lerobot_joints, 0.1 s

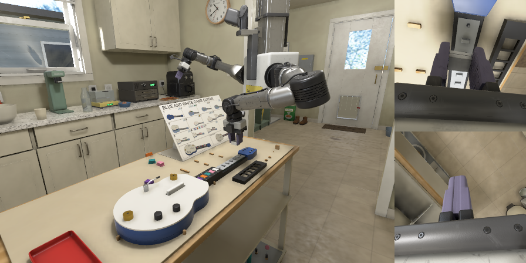R joints 135 72 -116 121 88 -76 -138, 479 -361 398, 52 2 -85, 10 -99 4, 0. L joints 82 71 -103 137 82 -75 101, 308 278 118, -14 -10 -98, -57 82 0, 29. Torso joints 398. Base. Camera 683 1181 436, -20 -94 -27, -98 22 -3
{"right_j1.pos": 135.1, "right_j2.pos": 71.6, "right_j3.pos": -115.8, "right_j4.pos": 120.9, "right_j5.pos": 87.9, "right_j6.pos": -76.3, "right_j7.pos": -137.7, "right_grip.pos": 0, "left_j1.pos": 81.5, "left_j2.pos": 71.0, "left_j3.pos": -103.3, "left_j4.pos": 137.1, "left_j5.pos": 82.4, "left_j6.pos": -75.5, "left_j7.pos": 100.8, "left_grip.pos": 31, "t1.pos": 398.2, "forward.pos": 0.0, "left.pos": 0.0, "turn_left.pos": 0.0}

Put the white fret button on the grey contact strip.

{"right_j1.pos": 135.1, "right_j2.pos": 71.7, "right_j3.pos": -115.7, "right_j4.pos": 120.9, "right_j5.pos": 87.8, "right_j6.pos": -76.3, "right_j7.pos": -137.7, "right_grip.pos": 0, "left_j1.pos": 81.5, "left_j2.pos": 70.8, "left_j3.pos": -103.3, "left_j4.pos": 137.0, "left_j5.pos": 82.4, "left_j6.pos": -75.5, "left_j7.pos": 100.9, "left_grip.pos": 0, "t1.pos": 398.2, "forward.pos": 0.6, "left.pos": -1.7, "turn_left.pos": 2.0}
